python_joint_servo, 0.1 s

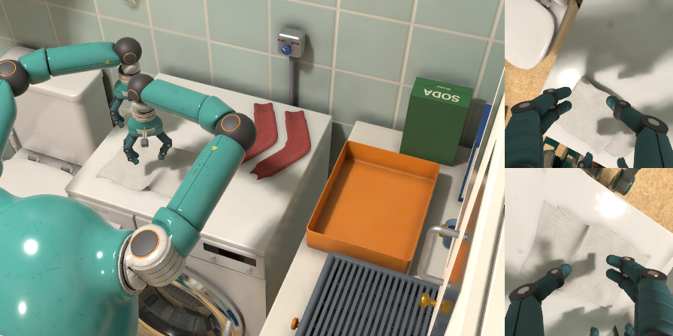R joints 128 43 -84 96 109 -82 -41, 469 15 929, -4 7 -100, -50 86 8, 50, tips 0 -34 145, 12 33 146, -12 33 147. L joints 127 49 -89 74 -72 93 -10, 578 122 934, -7 7 -99, 48 -87 -10, 50, tips 0 34 146, 12 -33 147, -12 -33 147. Torso joints 384. Base. Camera -564 -744 2181, 63 28 -72, 37 -93 -3
right.servo_j([2.240, 0.754, -1.465, 1.667, 1.899, -1.427, -0.721])
right.gripper.move(0.050)
right.move_thumb(0.000, -0.034, 0.145)
right.move_index(0.012, 0.033, 0.146)
right.move_middle(-0.012, 0.033, 0.147)
left.servo_j([2.213, 0.853, -1.561, 1.297, -1.255, 1.619, -0.169])
left.gripper.move(0.050)
left.move_thumb(0.000, 0.034, 0.146)
left.move_index(0.012, -0.033, 0.147)
left.move_middle(-0.012, -0.033, 0.147)
torso.move(0.384)
base.move(0.000, 0.000, 0.000)

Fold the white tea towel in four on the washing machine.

right.servo_j([2.315, 0.583, -1.532, 1.581, 1.884, -1.380, -0.379])
right.gripper.move(0.051)
right.move_index(0.012, 0.034, 0.146)
left.servo_j([2.181, 0.905, -1.527, 1.389, -1.270, 1.578, -0.383])
left.gripper.move(0.051)
left.move_thumb(0.000, 0.035, 0.145)
left.move_index(0.012, -0.034, 0.146)
left.move_middle(-0.012, -0.034, 0.147)
